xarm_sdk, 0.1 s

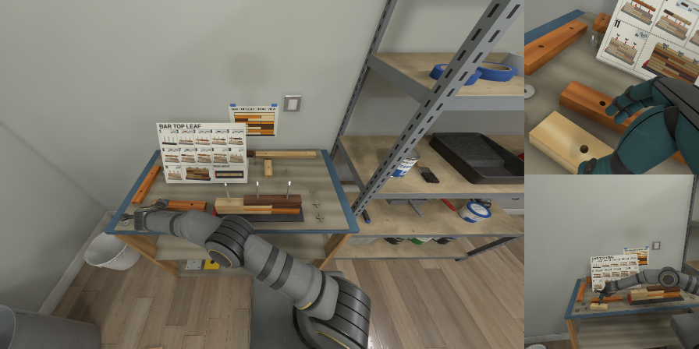R 393 584 76, 4 43 -90, 99 -10 0, 54, tips 12 6 105, 18 72 105, 4 73 105. Base. Head 0 47. Camera 19 161 712, 68 0 -73, 0 -100 0
arm.set_servo_cartesian([393.4, 584.0, 75.9, -179.9, -25.4, 84.2])
arm.set_gripper_position(571)
arm.move_thumb(12.4, 5.7, 104.6)
arm.move_index(17.9, 72.4, 105.4)
arm.move_middle(3.6, 72.6, 105.1)
base.move(0.0, 0.0, 0.0)
head.move(0.0, 46.9)

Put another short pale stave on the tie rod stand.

arm.set_servo_cartesian([393.1, 585.1, 71.9, -180.0, -25.6, 84.3])
arm.set_gripper_position(575)
arm.move_thumb(12.5, 5.6, 104.6)
arm.move_index(17.9, 72.3, 105.4)
arm.move_middle(3.6, 72.8, 105.1)
base.move(-0.1, -0.2, 0.0)
